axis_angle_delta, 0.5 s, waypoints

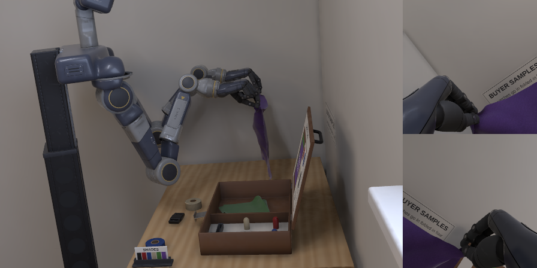R 549 -172 320, 60 -22 -77, 72 -26 64, 0, tips 16 43 123, 23 50 125, 4 47 125, -10 43 56, -22 42 51. L 636 61 318, 60 -23 -76, -72 27 -64, 0, tips 15 -37 126, 19 -50 125, 4 -49 126, -13 -47 122, -28 -49 109. Base. Camera 4 -1852 696, 20 95 -25, 97 -23 -10

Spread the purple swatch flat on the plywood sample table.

right position: 0.0 0.0 0.0; thumb: 0.1 1.5 -0.7; index: -0.2 -0.8 -0.3; middle: 0.1 -0.8 -0.5; ring: 0.0 0.0 0.0; little: 0.1 -0.1 0.1
left thumb: 0.2 -2.9 -1.1; index: 0.0 1.0 -0.4; middle: 0.1 0.7 -0.4; ring: 0.0 -0.1 0.0; little: 0.0 0.0 0.0
base: 0.0 0.0 0.0
